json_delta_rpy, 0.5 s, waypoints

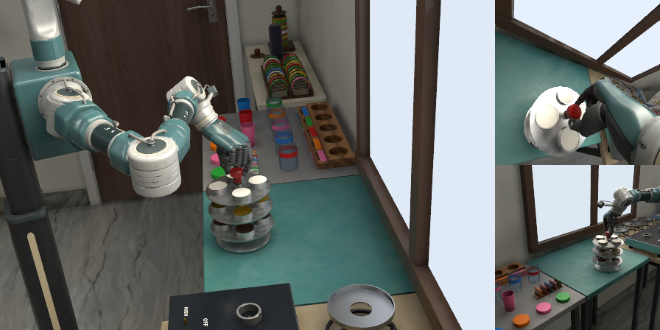R 420 -259 1004, 0 -1 -100, 73 -68 1, 17, tips 14 24 124, 15 67 125, 7 45 63, -10 43 56, -22 42 51. Base. Camera 23 -1631 1745, 26 85 -46, 94 -34 -9

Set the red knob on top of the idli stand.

{"arm": {"position": {"x": 0.0, "y": 0.8, "z": 0.2}, "rotation": {"roll": 0.1, "pitch": 0.0, "yaw": -9.1}, "grip": 0.23, "thumb": {"thumb_x": 0.2, "thumb_y": -2.7, "thumb_z": -0.1}, "index": {"index_x": -0.4, "index_y": 3.0, "index_z": 0.1}, "middle": {"middle_x": 0.0, "middle_y": -0.7, "middle_z": -0.2}, "ring": {"ring_x": -0.2, "ring_y": 0.2, "ring_z": -0.2}, "little": {"little_x": 0.4, "little_y": 0.0, "little_z": -0.1}}, "base": {"forward": 0.1, "left": 0.0, "turn_left": 0.0}}
